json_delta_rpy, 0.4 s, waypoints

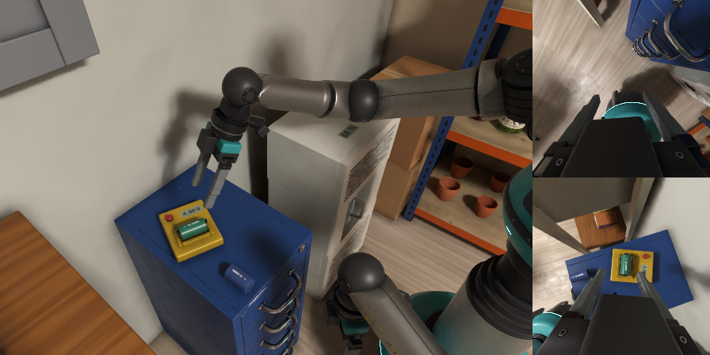R 586 -218 783, 40 16 -90, 38 -93 0, 60. L 338 25 595, 0 0 -100, 0 -100 0, 80. Camera 507 302 1303, -7 -72 -69, -100 10 0

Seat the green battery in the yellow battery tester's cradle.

{"done": true}
